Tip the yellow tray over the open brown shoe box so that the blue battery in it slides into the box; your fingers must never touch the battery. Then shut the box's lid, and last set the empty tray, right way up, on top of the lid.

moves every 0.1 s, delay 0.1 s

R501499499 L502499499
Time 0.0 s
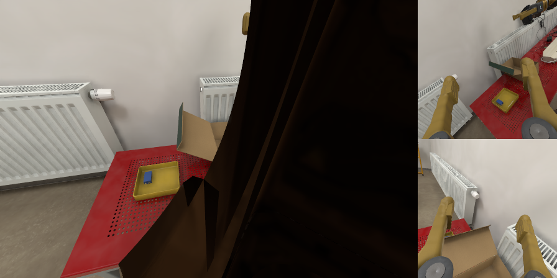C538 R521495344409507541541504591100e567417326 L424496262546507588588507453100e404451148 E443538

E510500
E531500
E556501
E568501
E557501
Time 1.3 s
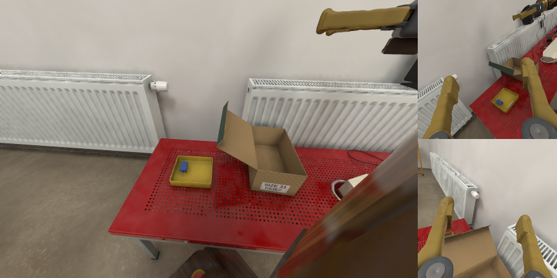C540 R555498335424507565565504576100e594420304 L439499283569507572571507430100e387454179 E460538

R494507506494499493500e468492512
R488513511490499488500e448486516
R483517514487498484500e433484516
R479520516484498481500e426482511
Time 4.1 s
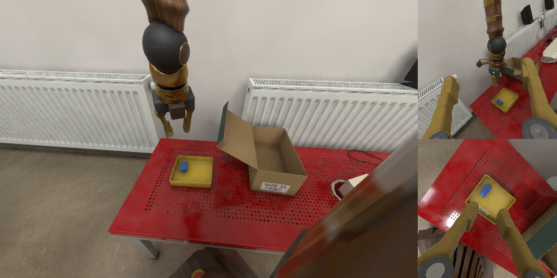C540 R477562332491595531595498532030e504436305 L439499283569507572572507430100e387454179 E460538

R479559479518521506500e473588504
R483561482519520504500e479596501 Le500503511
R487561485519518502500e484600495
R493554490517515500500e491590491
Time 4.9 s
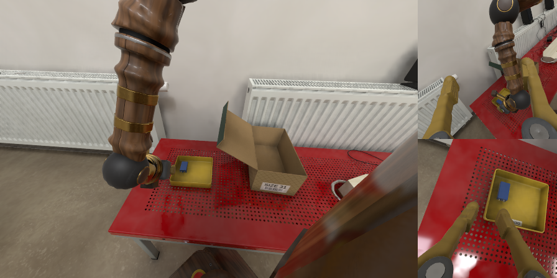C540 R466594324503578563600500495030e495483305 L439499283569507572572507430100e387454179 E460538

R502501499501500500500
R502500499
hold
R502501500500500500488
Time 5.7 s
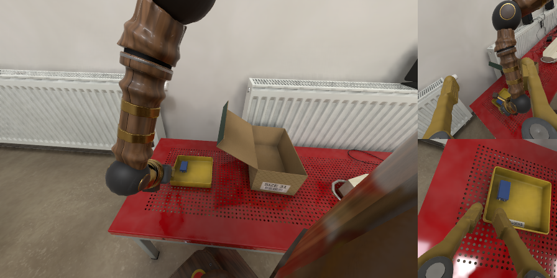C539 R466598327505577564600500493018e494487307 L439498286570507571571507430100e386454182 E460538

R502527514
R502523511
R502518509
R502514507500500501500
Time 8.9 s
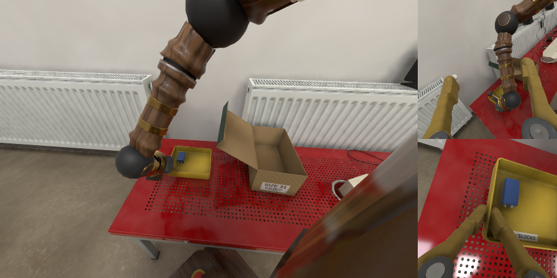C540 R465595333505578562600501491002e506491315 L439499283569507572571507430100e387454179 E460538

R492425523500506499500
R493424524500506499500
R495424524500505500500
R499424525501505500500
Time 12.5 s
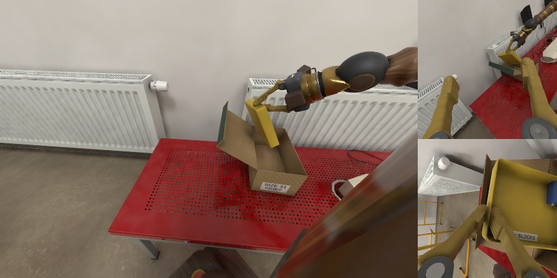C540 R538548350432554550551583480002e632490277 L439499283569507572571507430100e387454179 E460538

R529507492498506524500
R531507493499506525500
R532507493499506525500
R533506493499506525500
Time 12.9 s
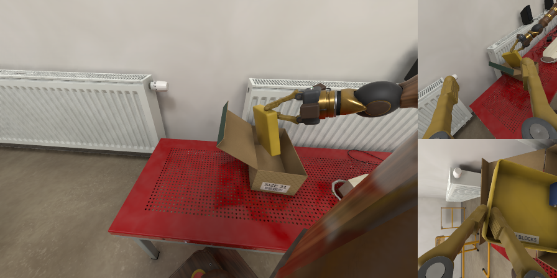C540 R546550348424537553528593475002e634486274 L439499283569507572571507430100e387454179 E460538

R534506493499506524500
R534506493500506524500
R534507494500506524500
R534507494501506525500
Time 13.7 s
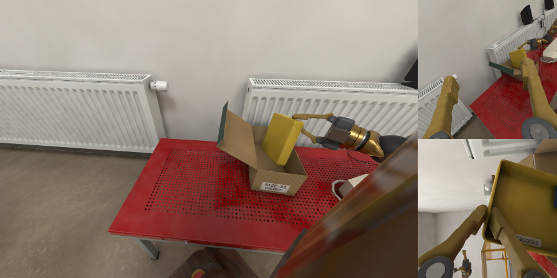C540 R567555344422496563474593474002e632494273 L439499283569507572571507430100e387454179 E460538

R530510494502505523500
R525510494502504519500
R519509495502504516500
R512506496
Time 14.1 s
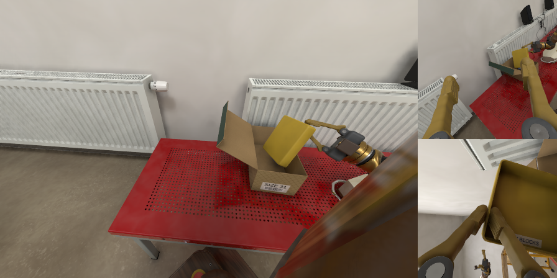C540 R576558343429476567451584478002e628506270 L439499283569507572571507430100e387454179 E460538

hold
hold
R501500499500500501500
hold
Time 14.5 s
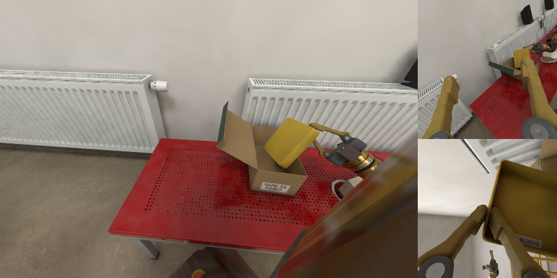C540 R579560342433470568443580480002e626511268 L439499283569507572571507430100e387454179 E460538

hold
R501492498499496499500
R501484496499492497500
R501474492498485494500
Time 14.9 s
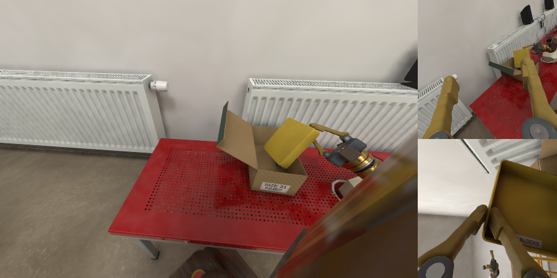C540 R579560342433470568443580479002e626511268 L439499283569507572571507430100e387454179 E460538

R500467487499480493500
R499464482499477492500
R496464478500475492500e507446532
R492466475501474492500e503450529
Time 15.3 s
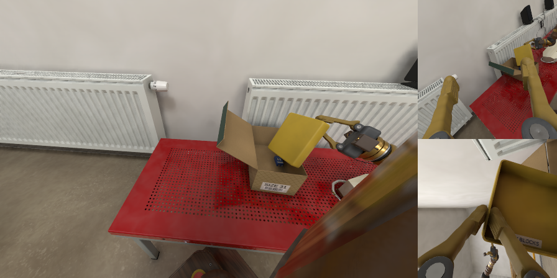C540 R579551339420477555454583469002e631497275 L439499283569507572571507430100e387454179 E460538

R488468473502473493500
R484470470503473493500
R481473469504474493500
R478476467506474494500
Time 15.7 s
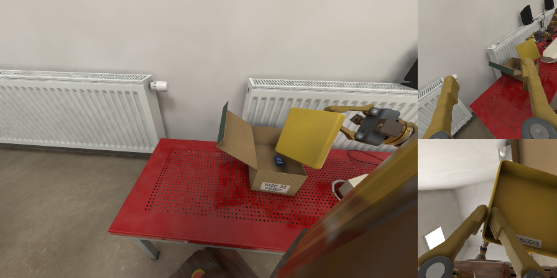C540 R577541331406485531472587459002e632482282 L439499283569507572571507430100e387454179 E460538

R474479467507474494500
R470483466509474495500
R466487465510475495500
R462491464512476495500
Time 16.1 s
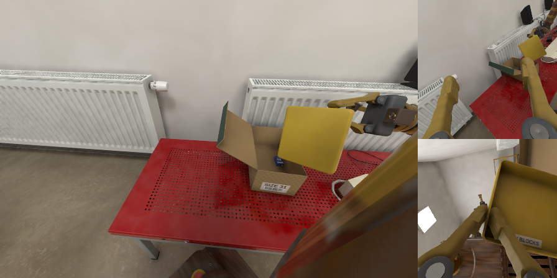C540 R569535321401490504490591460002e632474283 L439499283569507572571507430100e387454179 E460538

R458495464513476495500
R453499464515477495500
R448503464516478496500
R444508464518480496500
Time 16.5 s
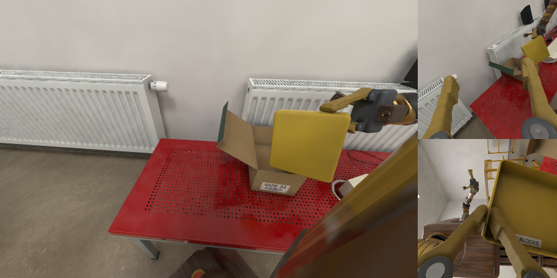C540 R556533311403497477504596471002e631471285 L439499283569507572571507430100e387454179 E460538

R440512465519481497500
R437517468521483497500
R434521470523485497500
R433526473524488496500
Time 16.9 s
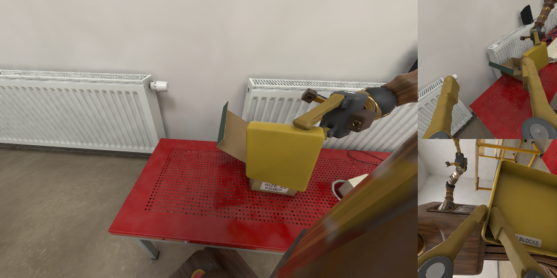C540 R538536300410506458511599491002e627473294 L439499283569507572571507430100e387454179 E460538

R433529475525490496500
R433533479526493495500
R434535483527495495500
R436538487527497494500
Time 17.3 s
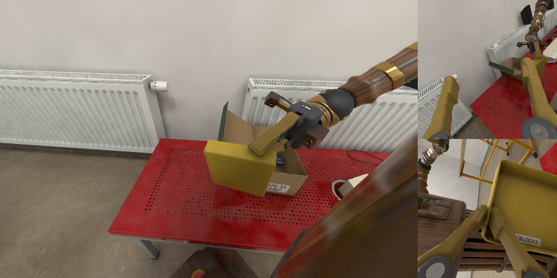C540 R517544292416521450513597518002e616478309 L439499283569507572572507430100e387454179 E460538

R439540490527499493500
R443541494527501492500
R446542497527502492500
R450542500527504491500
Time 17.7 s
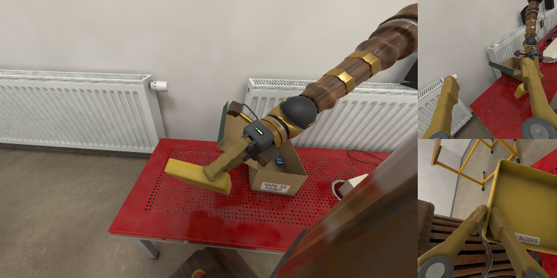C540 R498556289419539457518588545002e600484322 L439499283569507572572507430100e387454179 E460538

R454542504526505491500
R458542507525507490500e460552500
R462541511524509490500
R466539514524510489500
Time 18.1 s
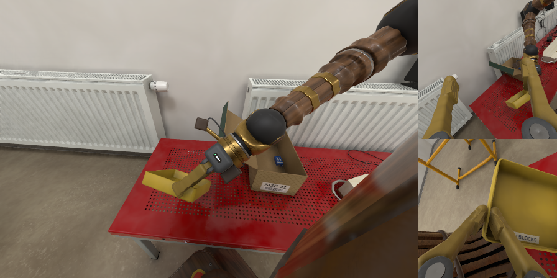C540 R483569289422556472527570566002e589499323 L439499283569507572571507430100e387454179 E460538

R469538518524511489500
R474537520523511488500
R478537523523512487500
R483537525522513486500
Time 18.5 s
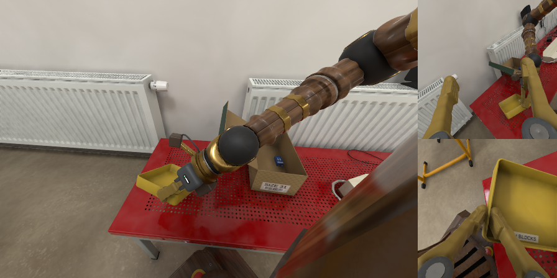C540 R473581294427568495541549577002e577511322 L439498283569507572571507430100e387454179 E460538

R488536527521513486500
R493535529520514485500
R497534530519514485500
R501533531519514485500
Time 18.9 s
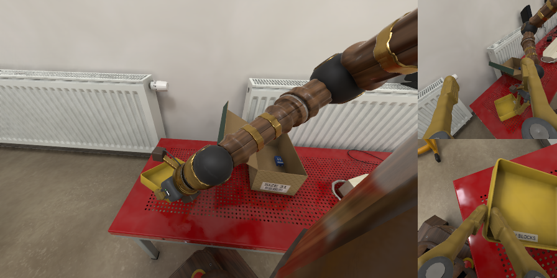C540 R468592302438576520556524579002e565519319 L439498283569507572571507430100e387454179 E460538

R505533530517514486500
R507532524513511489500
R506530517509508492500
R504525509505505495500
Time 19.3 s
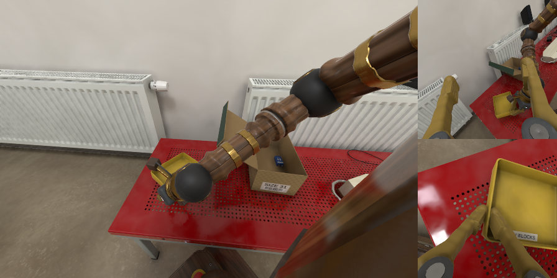C540 R468602312454578542569501572002e555525315 L439498283569507572571507430100e387454179 E460538

R503520504
R502513501
R501507499501500500500
hold
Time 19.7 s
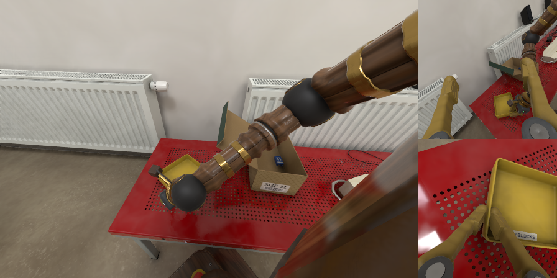C540 R469610314460578547572495569002e552528313 L439498283569507572571507430100e387454179 E460538

hold
hold
hold
R501500499499500499530
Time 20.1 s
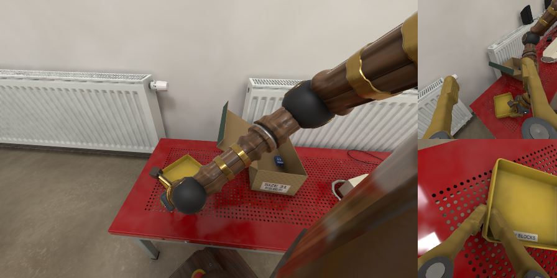C540 R469610314459577548572495569002e552528312 L439498283569507572571507430100e387454179 E460538

hold
hold
hold
hold
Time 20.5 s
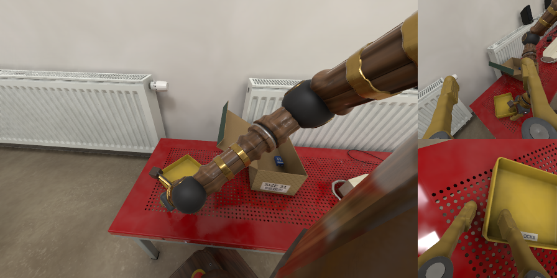C540 R469611314460578548572495569036e552528312 L439498283569507572571507430100e387454179 E460538

hold
R502493498
R506484494
R512471490502500501500e512495505
R520459485505501502500
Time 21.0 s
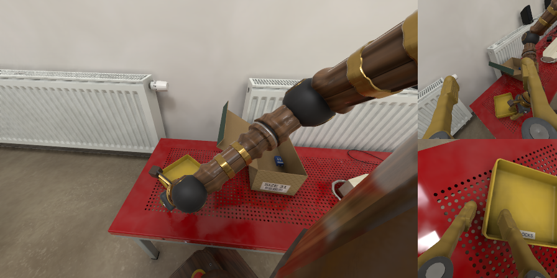C540 R470608313460578548572495569036e552528313 L439498283569507572571507430100e387454179 E460538

R530452485510503504504
R542451488516505506500
R552453492520506507506
R558455496522508507500
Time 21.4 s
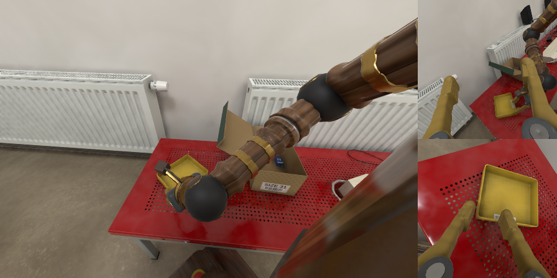C540 R479595309458571556574491567043e560526314 L439499283569507572571507430100e387454179 E460538

R561455500523509505507
R562455503523510503500
R561458509522510499500e530493497
R557465518520511495500
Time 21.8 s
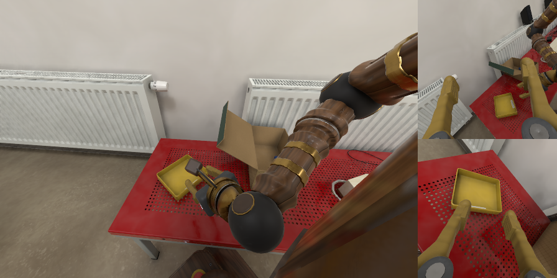C540 R497581309460554574580481557053e571525314 L439499283569507572571507430100e387454179 E460538

R547475526517510492500
R534486531513508492500
R521494527508505493503
R511498518
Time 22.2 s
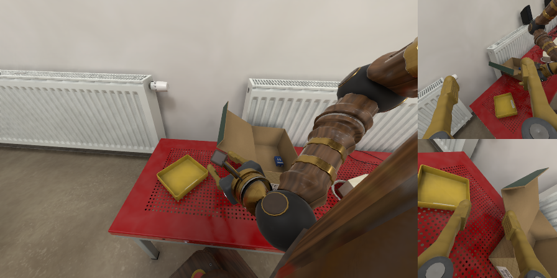C540 R511574317471543585583467545053e579522314 L439499283569507572571507430100e387455179 E460538

hold
hold
hold
hold
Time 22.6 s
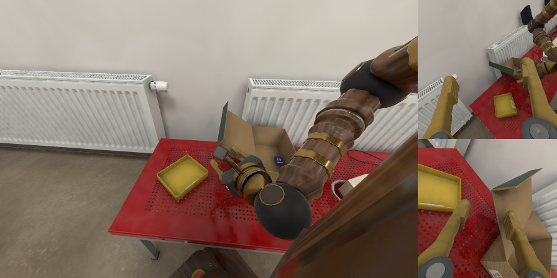C540 R512574321474542587583463543056e581520315 L439499283569507572571507430100e387455179 E460538

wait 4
R500500499
hold
hold
R502499509
R504498519501500501500
R506496528
R508494530
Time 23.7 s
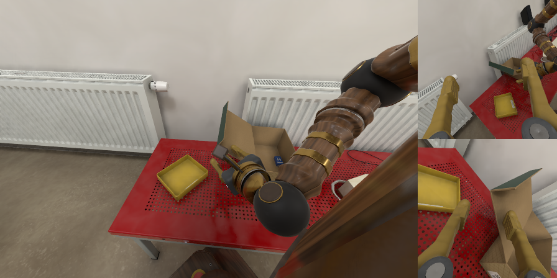C540 R512574323474542587583463543056e581519316 L439499283569507572571507430100e387454179 E460538

R510490524501500502500
R512487516500500502500
R514485507499502505500
R515484501498504507500
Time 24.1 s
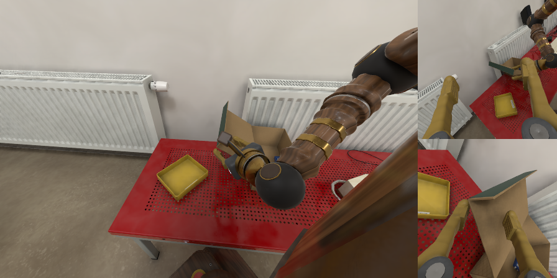C540 R515571331473541587583464542056e586513318 L439499283569507572571507430100e387455179 E460538

R520483496497505510500
R527481494497506511500
R534481492497507513500
R541483491497508515500
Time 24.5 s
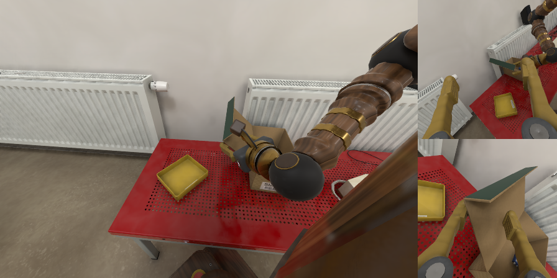C540 R521566331473541587588473539056e592508317 L439499283569507572571507430100e387455179 E460538

R547489489497509517500
R552495489498509518500
R554503488499509519500
R553510489500509520500
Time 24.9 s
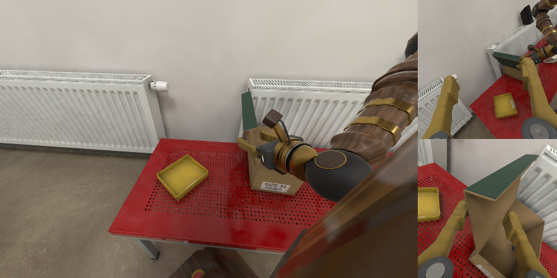C540 R534562328474540588594490532056e602501315 L439499283569507572571507430100e387455179 E460538

R543514490501509522500e513500489
R531516491502509523500
R523518487503508522500
R520520482504507520500
